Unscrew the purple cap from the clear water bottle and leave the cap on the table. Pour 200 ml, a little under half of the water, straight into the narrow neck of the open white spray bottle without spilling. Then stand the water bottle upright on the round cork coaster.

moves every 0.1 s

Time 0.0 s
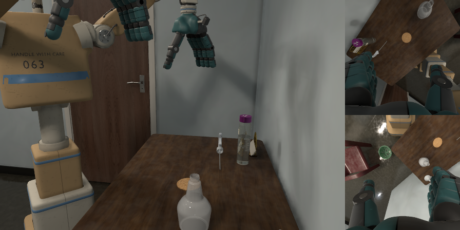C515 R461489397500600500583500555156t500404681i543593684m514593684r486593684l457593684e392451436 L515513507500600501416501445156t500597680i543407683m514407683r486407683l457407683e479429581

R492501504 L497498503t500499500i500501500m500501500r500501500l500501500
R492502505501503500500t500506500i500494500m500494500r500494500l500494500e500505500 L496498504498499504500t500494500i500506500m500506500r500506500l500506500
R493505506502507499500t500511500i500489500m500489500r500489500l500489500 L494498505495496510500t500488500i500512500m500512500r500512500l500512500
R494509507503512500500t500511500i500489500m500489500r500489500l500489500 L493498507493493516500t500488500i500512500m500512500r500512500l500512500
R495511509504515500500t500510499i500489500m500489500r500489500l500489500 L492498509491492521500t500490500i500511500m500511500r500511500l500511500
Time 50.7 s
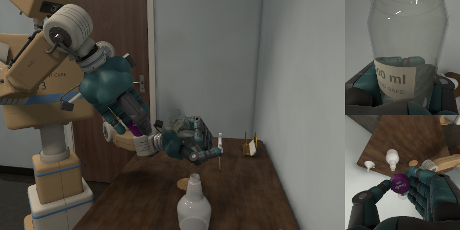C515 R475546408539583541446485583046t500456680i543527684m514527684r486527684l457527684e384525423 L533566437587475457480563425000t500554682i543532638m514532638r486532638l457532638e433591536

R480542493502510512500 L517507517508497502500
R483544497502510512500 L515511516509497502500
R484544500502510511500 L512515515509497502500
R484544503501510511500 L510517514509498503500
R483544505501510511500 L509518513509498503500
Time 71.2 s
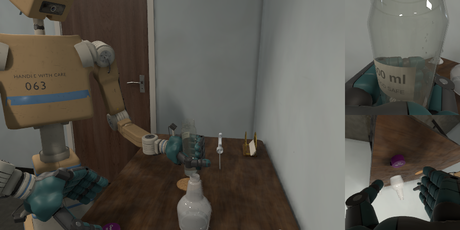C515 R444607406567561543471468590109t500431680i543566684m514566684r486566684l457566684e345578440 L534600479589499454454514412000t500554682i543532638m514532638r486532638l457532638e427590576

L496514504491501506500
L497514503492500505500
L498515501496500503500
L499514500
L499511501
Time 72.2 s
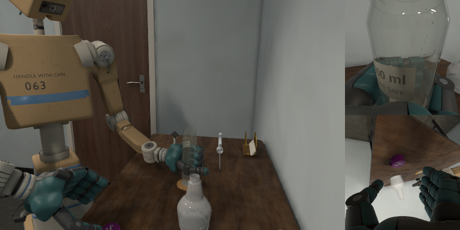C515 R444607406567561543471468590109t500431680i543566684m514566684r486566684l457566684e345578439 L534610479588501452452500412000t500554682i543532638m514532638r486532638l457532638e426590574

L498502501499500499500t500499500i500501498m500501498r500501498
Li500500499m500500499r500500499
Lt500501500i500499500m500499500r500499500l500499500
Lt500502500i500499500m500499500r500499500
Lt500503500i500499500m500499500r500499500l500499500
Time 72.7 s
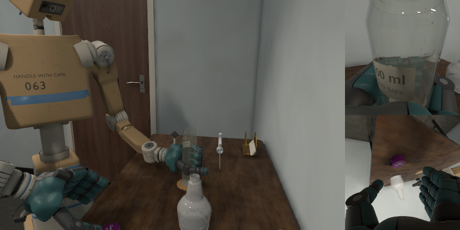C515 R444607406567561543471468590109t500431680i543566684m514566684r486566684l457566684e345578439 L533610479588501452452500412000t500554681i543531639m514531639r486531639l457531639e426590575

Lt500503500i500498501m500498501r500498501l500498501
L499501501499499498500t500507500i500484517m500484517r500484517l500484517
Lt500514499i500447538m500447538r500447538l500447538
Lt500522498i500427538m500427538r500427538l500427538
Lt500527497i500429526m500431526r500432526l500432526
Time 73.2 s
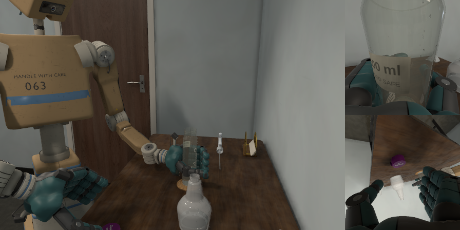C515 R444607406567561543471468590109t500431680i543566684m514566684r486566684l457566684e345578439 L534611479588500453453500412051t500566681i543489674m514489674r486489674l457489674e426590574

Lt500522498i500462509m500463509r500463509l500463509
Lt500511500i500475503m500475503r500476503l500476503
Lt500503500i500486501m500486501r500486501l500486501
hold
Li500495500m500495500r500495500l500495500
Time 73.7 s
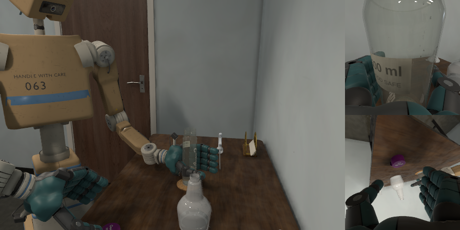C515 R444607406567561543471468590109t500431680i543566684m514566684r486566684l457566684e345578440 L533611480588500453453500412117t500584680i543441684m514441684r486441684l457441684e426590574

hold
hold
Li500499500m500499500r500499500l500499500
hold
L500498501
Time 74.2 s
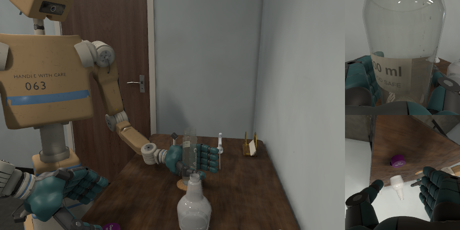C515 R444607406567561543471468590109t500431680i543566684m514566684r486566684l457566684e345578440 L533611480588500453453500412118t500583680i543439684m514439684r486439684l457439684e426590574

hold
hold
hold
Lt500499500
hold
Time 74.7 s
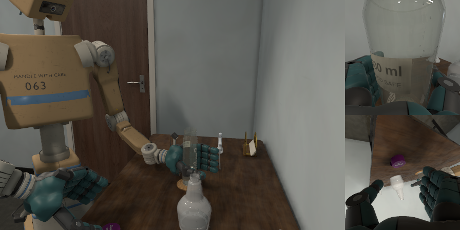C515 R444607406567561543471468590109t500431680i543566684m514566684r486566684l457566684e345578440 L534611480588500453453500412118t500583680i543439684m514439684r486439684l457439684e426590574

hold
hold
hold
Lt500500501
hold
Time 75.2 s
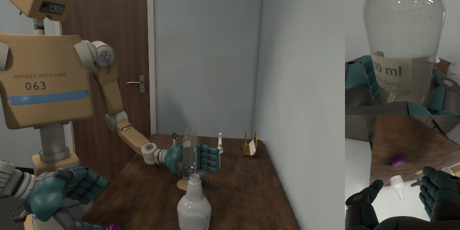C515 R444607406567561543471468590109t500431680i543566684m514566684r486566684l457566684e345578440 L534611480588500453453500412117t500582680i543439684m514439684r486439684l457439684e426590574

hold
hold
hold
hold
hold
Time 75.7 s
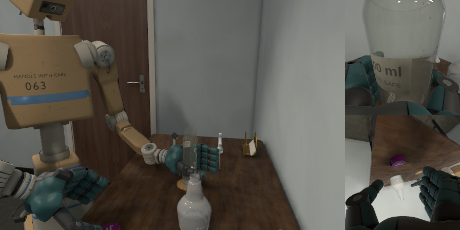C515 R444607406567561543471468590109t500431680i543566684m514566684r486566684l457566684e345578440 L534611480588500453453500412117t500583681i543439684m514439684r486439684l457439684e426590574

Lt500500499
hold
hold
hold
Lt500501500
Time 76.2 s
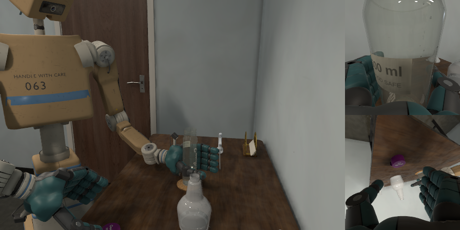C515 R444607406567561543471468590109t500431680i543566684m514566684r486566684l457566684e345578440 L534611480588500453453500412117t500582680i543439684m514439684r486439684l457439684e426590574

hold
hold
hold
hold
hold
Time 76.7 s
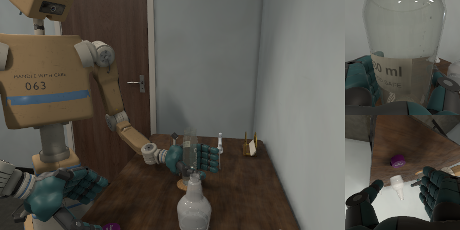C515 R444607406567561543471468590109t500431680i543566684m514566684r486566684l457566684e345578440 L534611480588500453453500412118t500583680i543439684m514439684r486439684l457439684e426590574

L493498502
L487497505
L480496509t500499500
L475495511t500497500
L467492514t500496500
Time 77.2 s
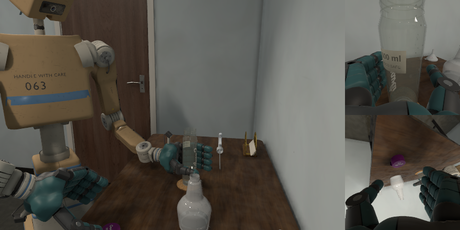C515 R444607406567561543471468590109t500431680i543566684m514566684r486566684l457566684e345578440 L526610483588500453453500412118t500583680i543439684m514439684r486439684l457439684e418590577

L461489517t500495500
L459487519t500495500
L460486519t500495500
L464486517t500495500
L469487514t500495500
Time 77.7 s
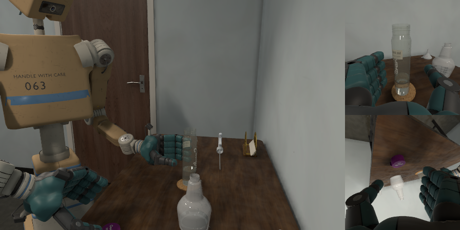C515 R444607406567561543471468590109t500431680i543566684m514566684r486566684l457566684e345578439 L507605493589500453453500411112t500577680i543439684m514439684r486439684l457439684e392584583

L476490511t500495500
L483492508t500495500
L491495504t500495500
Lt500494500
Lt500494500
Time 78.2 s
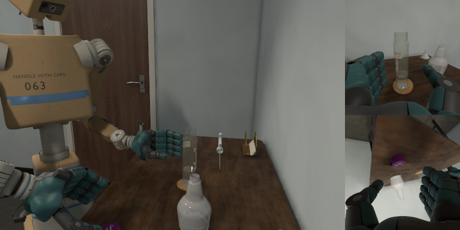C515 R444607406567561543471468590109t500431680i543566684m514566684r486566684l457566684e345577439 L498601497588500453453500412106t500571680i543439684m514439684r486439684l457439684e381580583

L499499501t500495500
Lt500496500
hold
hold
hold
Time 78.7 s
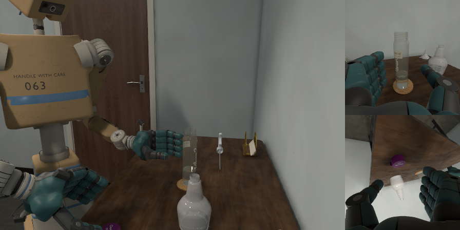C515 R444607406567561543471468590109t500431680i543566684m514566684r486566684l457566684e345577439 L498601497588500453453500412100t500565680i543439684m514439684r486439684l457439684e381580583

hold
hold
hold
hold
hold
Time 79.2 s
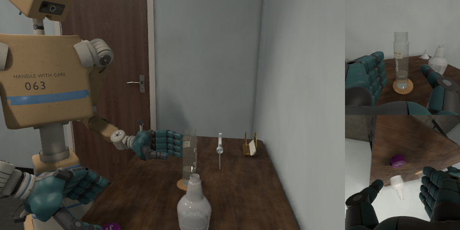C515 R444607406567561543471468590109t500431680i543566684m514566684r486566684l457566684e345577439 L498601497588500453453500412100t500565680i543439684m514439684r486439684l457439684e381580583

hold
hold
hold
hold
hold
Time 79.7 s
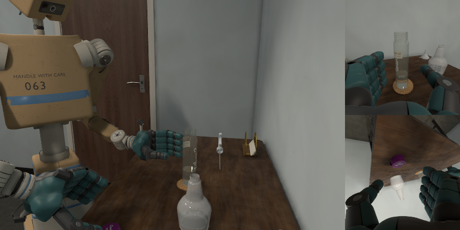C515 R444607406567561543471468590109t500431680i543566684m514566684r486566684l457566684e345577439 L498601497588500453453500412100t500565680i543439684m514439684r486439684l457439684e381580583

done
